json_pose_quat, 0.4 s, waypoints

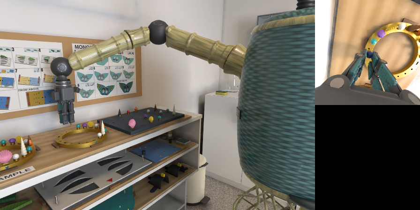R 907 -119 906, 0 0 -100, -87 49 0, 15. Base. Camera 332 661 1162, 19 -96 -21, -98 -20 0
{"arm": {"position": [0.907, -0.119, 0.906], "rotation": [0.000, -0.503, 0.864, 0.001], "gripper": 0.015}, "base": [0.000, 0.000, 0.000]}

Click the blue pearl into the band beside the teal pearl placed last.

{"arm": {"position": [0.907, -0.120, 0.899], "gripper": 0.000}}
